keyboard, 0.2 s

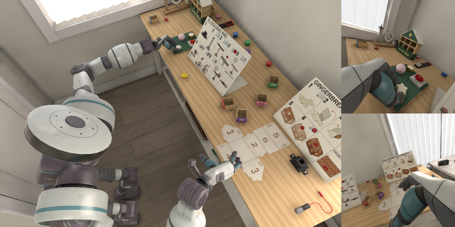R 126 929 344, 1 66 75, 100 -1 -1, 119, tips 21 -14 152, 30 130 154, 6 130 155. L -60 1129 1259, 78 63 -1, -1 0 -100, 13, tips 22 -37 153, 23 -86 155, 9 -54 93. Base. Camera 1915, -7 85 52, 100 9 0

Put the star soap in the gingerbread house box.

L> x5 thumb -1 -3 0 index 0 3 0
